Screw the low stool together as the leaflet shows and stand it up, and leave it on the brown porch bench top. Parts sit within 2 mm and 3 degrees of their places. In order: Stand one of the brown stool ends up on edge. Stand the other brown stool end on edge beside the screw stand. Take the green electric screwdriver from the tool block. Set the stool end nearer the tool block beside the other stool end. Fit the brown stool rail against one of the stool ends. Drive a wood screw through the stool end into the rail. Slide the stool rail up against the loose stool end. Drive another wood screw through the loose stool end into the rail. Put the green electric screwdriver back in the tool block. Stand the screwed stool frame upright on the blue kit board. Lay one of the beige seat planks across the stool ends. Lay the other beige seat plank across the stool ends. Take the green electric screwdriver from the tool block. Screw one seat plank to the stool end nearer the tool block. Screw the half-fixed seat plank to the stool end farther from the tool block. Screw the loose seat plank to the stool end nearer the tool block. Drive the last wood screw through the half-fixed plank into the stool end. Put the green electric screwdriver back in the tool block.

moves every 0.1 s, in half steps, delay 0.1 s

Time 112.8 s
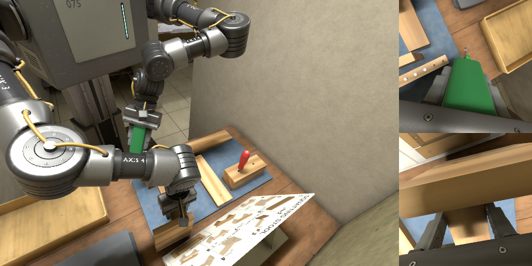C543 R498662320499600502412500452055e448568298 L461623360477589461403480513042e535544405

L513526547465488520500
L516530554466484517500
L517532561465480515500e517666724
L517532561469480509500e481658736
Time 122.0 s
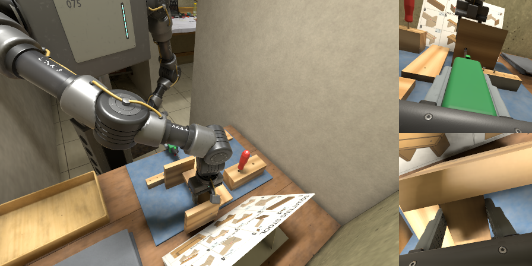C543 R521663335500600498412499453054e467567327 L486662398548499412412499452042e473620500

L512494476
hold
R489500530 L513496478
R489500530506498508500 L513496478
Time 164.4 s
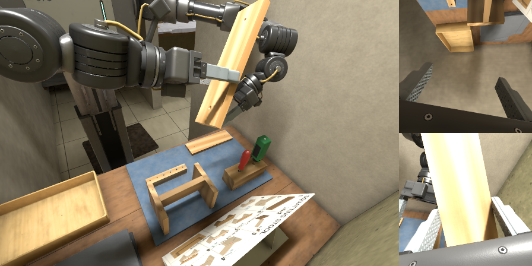C543 R520544337589526536545449426074e396518299 L521593367431565468528484405094e554540450

R496508501500500503500 L489572531525492469500
R490526501500500508500 L487572533524492470500
R482552504501502516500 L490572535524492470500
R473578507501502524500 L492572537524492470500
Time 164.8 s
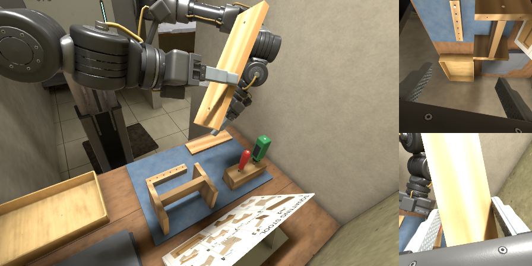C543 R518547337588530536547451426074e395518298 L519608373448582478532495405094e554542449

R467598510501502530500 L492572540523492469500
R465610510500504534500e508502503 L494572542521492467500e497512475
R462614513500506537500 L496572544521492467500e496502473
R460614511500506537500 L497574548521492467500e494500466
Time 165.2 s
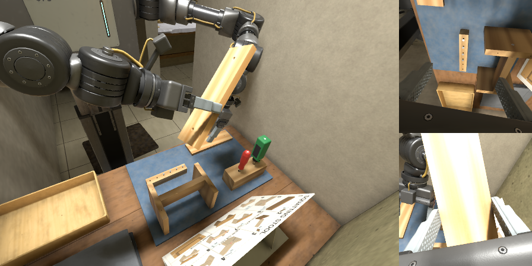C543 R512568339581548534554462425074e397520299 L518623381468594490537503407094e553544445

R459616510500506537500 L497574551520492466500e491510460
R459616510500506537500 L500574554518492465500e490514459
R459614510497508537500 L500574557518492465500e486516449
R459612510497508537500 L503576559518494465500e483514441
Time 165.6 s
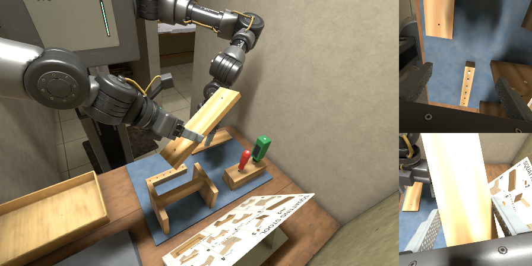C543 R504591341567567531558477422074e402523301 L517638392492600502544506410094e551546437

R459612510497510537500 L504576564516494465500e477528441
R459614510496510535500 L504580569514494463500e472548443
R459612510496510535500 L506578571513494465500e466548438
R458612509494510534500 L509574568511496466500e465550442
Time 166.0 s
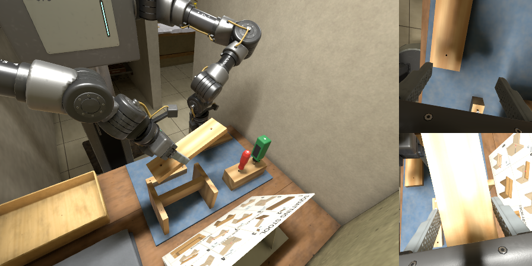C543 R496615343550583525557490419074e410530306 L518654405516598513549504413094e546554425

R459608507494510534500 L509560557508496472500
R463600506494510528500 L504544541507498479500
R475580506496508521500 L503526525504498487500
R484560504
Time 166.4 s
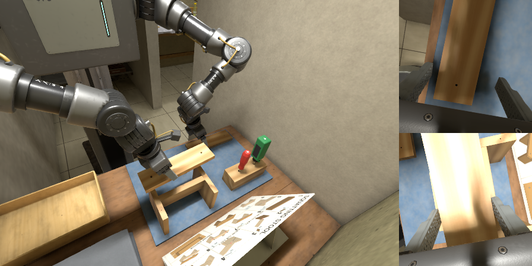C543 R488636344532593519553499415074e417539312 L520665415533593519551500414094e540563418

R496536501
R499516499500500500500
hold
hold
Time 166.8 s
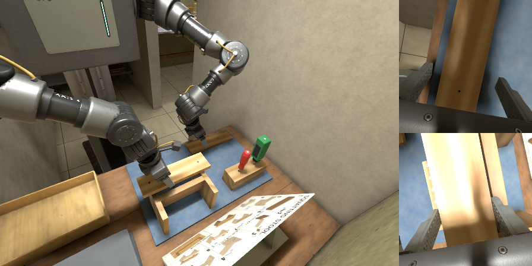C543 R487643344529594518552500414074e418542314 L520666416534592520552500414094e540563418

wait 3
R500498500
R500496500
hold
R500498500
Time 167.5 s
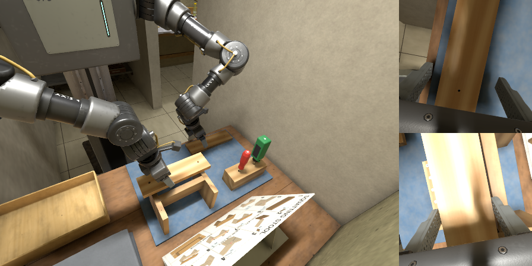C543 R487643344529594518552500414074e418542314 L520666416534592520552500414094e540563418

hold
hold
R500506500 L504514504
R500512500 L511530508
R501516501 L516540513
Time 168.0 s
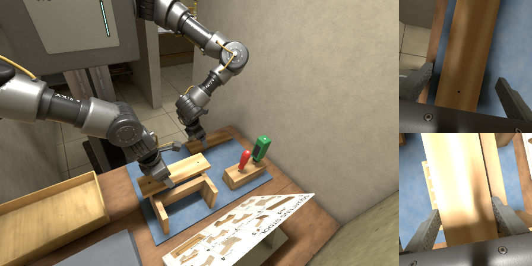C543 R487644344529594518552500414074e419543314 L521669417534592520552500414094e540565420

R501512501 L517542511
L516540510
R499502499 L514532508500502500500
L508518506e501514518
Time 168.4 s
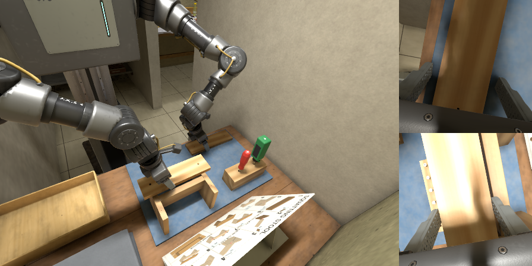C543 R488646344529594518552500414074e419544314 L524677419534592520551500414094e540569423

hold
hold
R499502501500498500517 L499500499500500500460
L499500499500500500460
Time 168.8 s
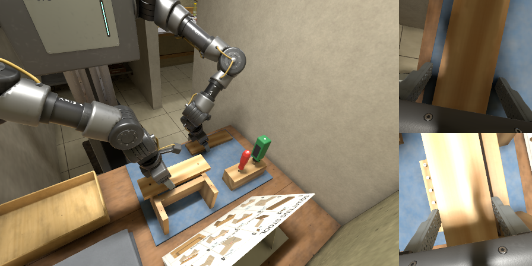C543 R487646344529594518552500415074e419544314 L525678419534592520551500414094e540570425

L499500499500500500460
L500498500500500500460
L500498500500500500490
L500498500500500500490
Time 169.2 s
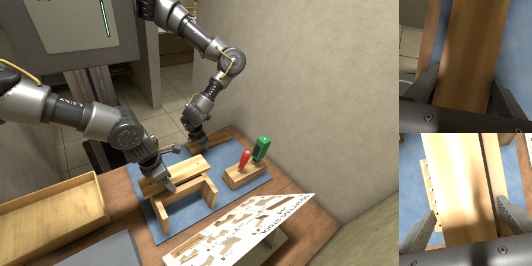C543 R487646344529594518553500415091e419545314 L525678419533592520551500414075e540570425

R500496500 L500496500500500500490
R496482499 L500482500
R494462497500500500509 L499462499
R494438494501500496500 L496440490497502506500
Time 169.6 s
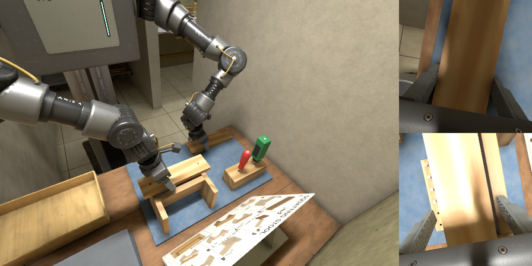C543 R487642344529594518553500415091e418542313 L525674419533592520551500414074e541568425

R496418493501498490500 L493428479496506513500
R501400490501496482500 L489428463492510523500
R507390487503494472500 L487436451490512530500
R510386484504492467500 L487440445489514534500
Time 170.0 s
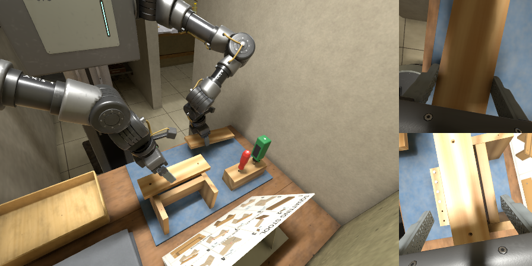C543 R487623342540589520554494416100e410531306 L523661412521597513546502411074e548556431

R510386482503490466500e432446460 L490440442487514535500e525442545
R511386480501490467500 L491438443486514534500e520448542
R511386477501492467500 L494436443486514534500e517450540
R514386480503492466500 L497434443486514534500
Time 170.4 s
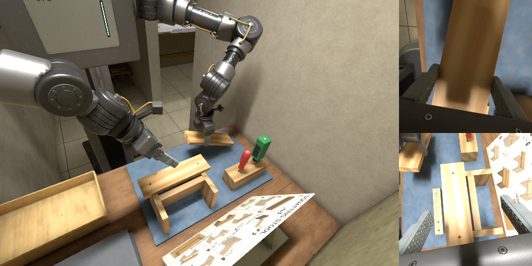C543 R490600338558578524557482420100e396520299 L521648401497600503536503407074e552545440

R516388482503490466500 L500432443486514534500
R520386480503490463500 L501430442484514533500
R524386482503490463500 L503430443484514533500
R528386483500492463500 L504428445483512534500
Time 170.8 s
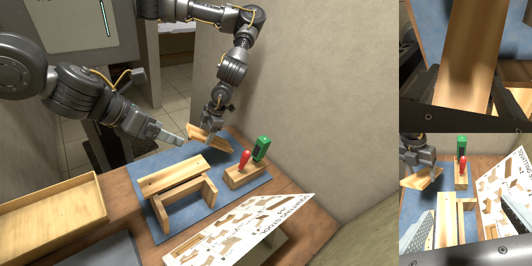C543 R494577334574561529556469423100e385517294 L521634389474596494525501403074e554539446

R533386484500492463500e470488493 L507426448483512534500
R535386487501492462500e482494496 L508424449482512533500
R538388490503492463500e487502496 L508422449482512533500
R538400493503494466500e499504499 L508420449482510533500
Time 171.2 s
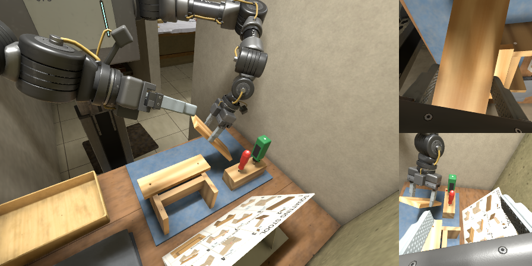C543 R501554331585540534551456426100e381515293 L522619379451586485518493402074e554535447

R540412494503494469500 L511418449482510533500
R537442500501496479500 L511418452482510533500
R531472506501498487500 L510416453482508533500
R518492507 L510416456479506533500
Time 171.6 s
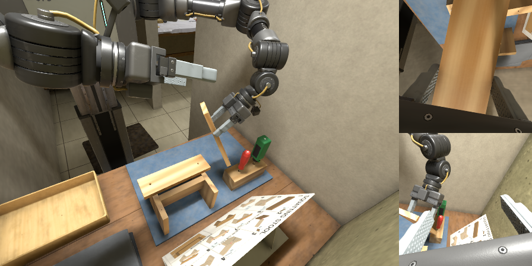C543 R508541331589526537545449427100e384516294 L525602368432570479514484402074e553532442

R507498504500500497500 L511414458479506533500
L510410459479506533500
R497500500 L507408462479504533500
L506408463477502531500
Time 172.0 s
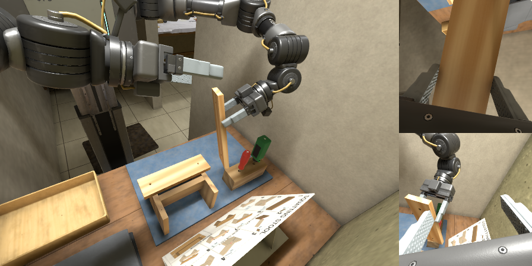C543 R509541332589525537545449427100e385517294 L527584360417549473515472405074e552529436

L506408466477502531500
L504408470476502533500
L504404473476500533500
L500404475476498533500
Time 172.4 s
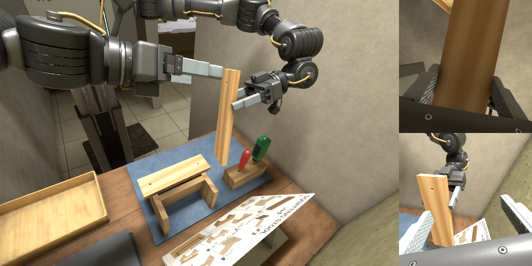C543 R509541332589525537545449427100e385517294 L528565354409524468521461410074e551529433

L497402477476496533500
L494402483476494533500
L494402486476494533500
L492408492477494528500
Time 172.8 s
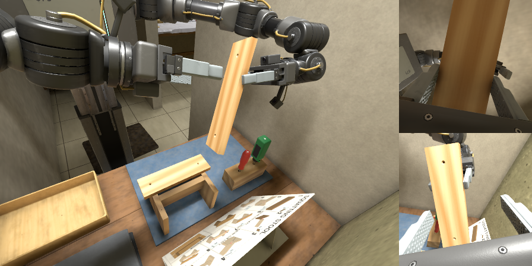C543 R509541331589525537545449427100e385517294 L527545349407498463534453419074e552537434

L490416493480494525500
L492436497483494520500
L493454499487496516500
L496476499
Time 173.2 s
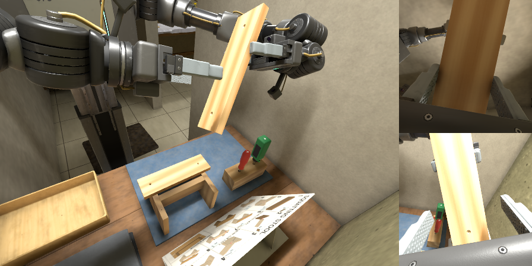C543 R509541332589525537545449427100e385517294 L526532349410481461544449426074e550548435

L497490500
hold
hold
hold
R511502506
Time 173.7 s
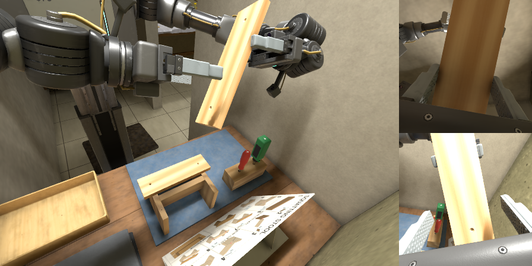C543 R509541332589525537545449427100e385517294 L525531349410479461544449426074e550549435

R525506511 L500498500
R537510517
R541512518500502500500
R537510517
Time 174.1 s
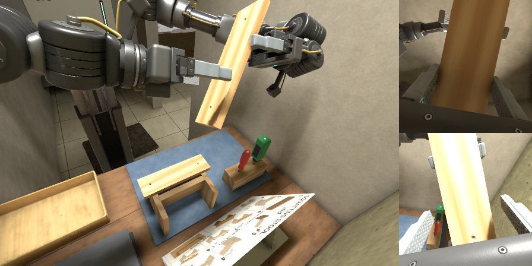C543 R516543334589525537545449426100e391518297 L526531348410479461544449426074e550548435

R531508514
R517504508
hold
hold
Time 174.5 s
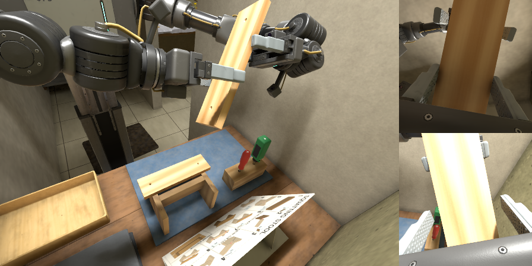C543 R520544336590525536544449426100e396519298 L526531349410479461544449426074e550548435

R497500500500500500460
R500500500500500500460
R500500500500500500460
hold
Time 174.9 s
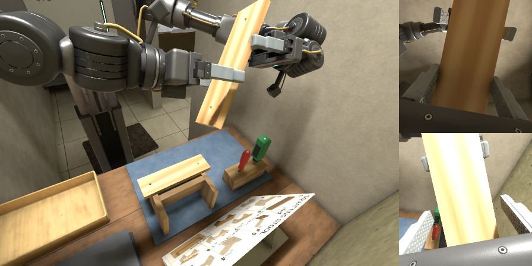C543 R520544336590525536544449426086e396519298 L526531348410479461544449426074e550548435

R499498501500500500460
R499498501500500500460
R499500501500500500490
R499500501500500500490
R499500501500500500490 L500500500499498501500
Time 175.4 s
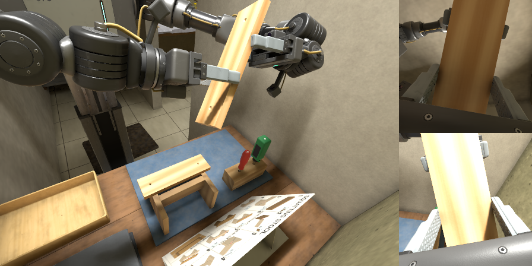C543 R520544336590525536544449426074e396519298 L525531349410479461544449426074e550548435

hold
hold
R499498501500500500500 L500498500
hold
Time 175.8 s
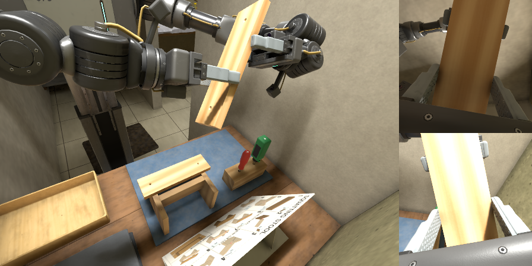C543 R520544336590525536544449426074e396519298 L526531349411479461545449426074e550549435

hold
hold
L500500500499500499520
hold
hold
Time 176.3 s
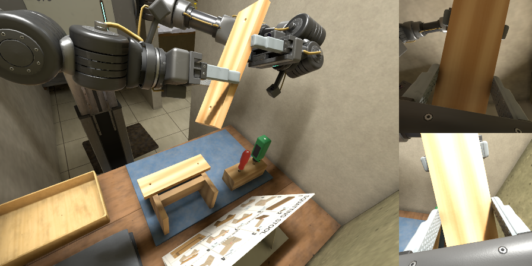C543 R520544336590525536544449426074e396519298 L526531349410479461544449426078e550549435

L499498499500498500500
hold
hold
hold
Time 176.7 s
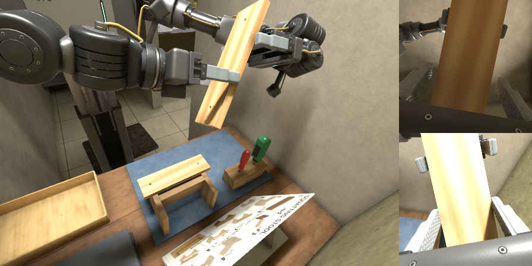C543 R520544336590526536545449426074e396519298 L526531348411479460545449427094e550549435

hold
L508502506
L524506513
L541514521500500497500
L551524531500500492500
L540534537500500480500
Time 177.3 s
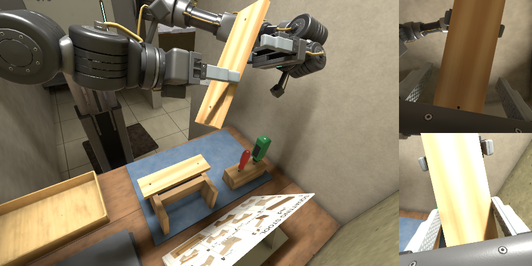C543 R520544336590526536544449426074e396519298 L531533351410480460544448427094e552542438

L509542534500500469500
L483548531501502462500
L476550527501502459500
L480552525500504458474
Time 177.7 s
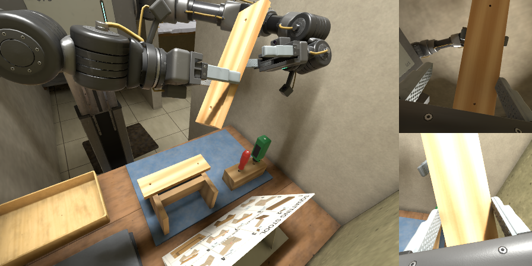C543 R520544336590526536545449426074e396519298 L533542358408500461532440426094e554533445

L484556524500504458500
L492560523500506458500
L497562523501506459500
R497510497500500503500 L501564521501508459500
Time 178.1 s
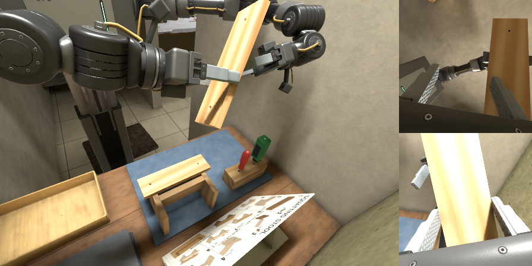C543 R520544336590526536544449426074e396519298 L530554363411526464511434426068e554523449

R492526494500500508500 L504566521501510459500
R483552489501502516500 L507566518500510458500
R475578483501504524500 L514568517501512459500
R469600480500504531500 L520570517501512459500
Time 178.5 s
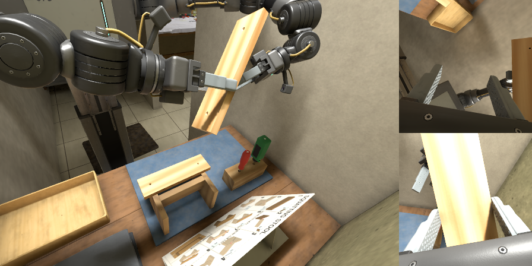C543 R518551335588533536548453426074e395520298 L532567367420551469487434426068e553516448

R466608480500504534500 L524570516500512460500
R465614479501504535500e504506501 L528572514501514462500
R463618477500506537500 L535572513503516460500
R462616476499506538500 L540574511503516460500
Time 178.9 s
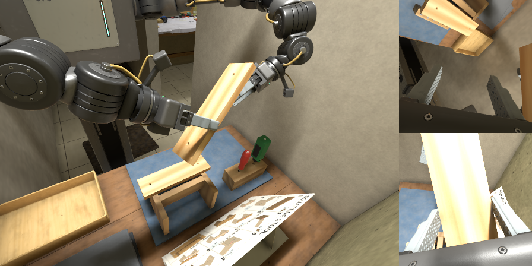C543 R511574330578552533555466424074e396522298 L537582370434571477463442427068e551512443

R462614476500506537500 L544572513503516460500e496504473
R462616476499508535500 L550572513503516460500e497516472
R462616479497508537500 L555570513504516462500e499524473
R460612477496510535500 L559568511506518463500e499528470
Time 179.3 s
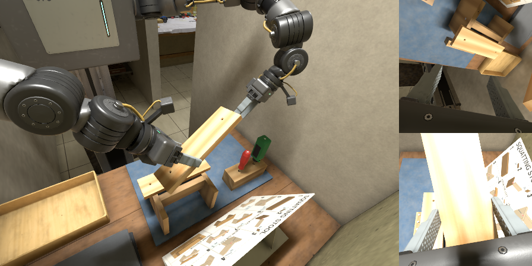C543 R503598326564571529559480422074e401526300 L547597373453587485441457432068e550514437

R460612477496510535500 L565564511506518463500e499528473
R462612476494510534500 L572560510506518463500e496524470
R459612476494510534500 L579558511506518463500e496524473
R462606479496510533500 L581550513507518465500e496528473
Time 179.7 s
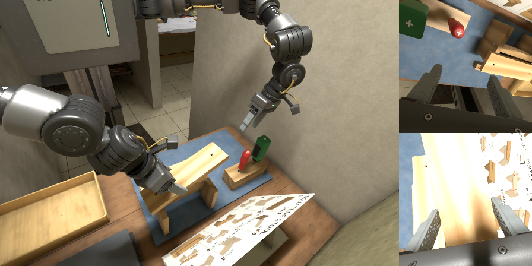C543 R495621321546586523557492418074e408533305 L561610375475597493424476440068e550520431

R466600480496510530500 L582540514506516466500e497528480
R475584486496508521500 L574528511506514472500e497524483
R486562492496504510500 L555520510504510479500
R494536497497502503500 L533510504503506486500
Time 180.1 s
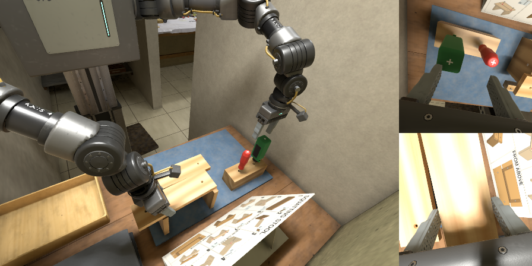C543 R489641317530593518552500415074e415543310 L576617378495600499415496448068e549524427

R497514500 L513502501
hold
hold
hold
